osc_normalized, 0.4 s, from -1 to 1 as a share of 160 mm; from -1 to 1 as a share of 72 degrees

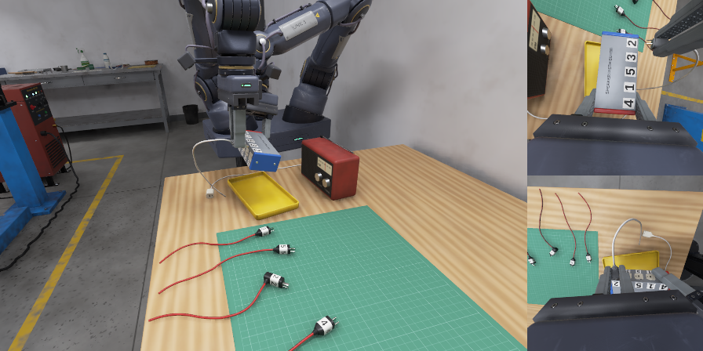R 548 -269 163, 5 -8 -100, -100 -1 -5, 14. L 460 -215 119, 40 -27 -88, -1 -96 29, 60. Camera 1071 -410 344, -85 31 -44, 36 93 -4

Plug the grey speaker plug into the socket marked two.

[-0.001, -0.005, -0.022, 0.032, 0.025, -0.010, 0.99, 0.000, 0.000, 0.000, 0.000, 0.000, 0.000, 0.08]
